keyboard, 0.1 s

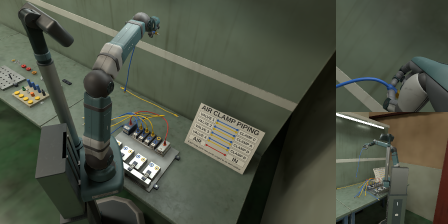R -31 493 1104, 9 89 45, 40 -45 80, 0, tips 16 36 105, 19 57 108, 7 46 62. Base. Camera 1156, 6 70 72, 100 -9 0

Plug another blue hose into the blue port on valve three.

> a21 f1 w9 q2 x1 thumb -1 1 -1
